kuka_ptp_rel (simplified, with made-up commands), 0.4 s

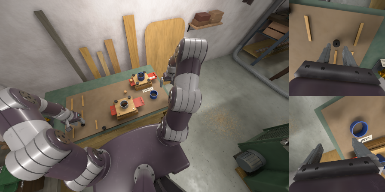R joints 30 24 19 98 0 38 -17, 404 -389 998, 1 0 -100, 23 97 0, 94. L joints 25 23 38 96 1 22 -30, 386 337 909, 1 0 -100, 7 100 0, 40. Torso joints 753. Base. Camera 7 -26 1615, 50 -20 -84, -37 -93 0

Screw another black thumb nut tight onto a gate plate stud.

L: PTP_REL {A1 0.14, A2 3.50, A3 1.84, A4 -1.51, A5 0.05, A6 -3.77, A7 -0.72}
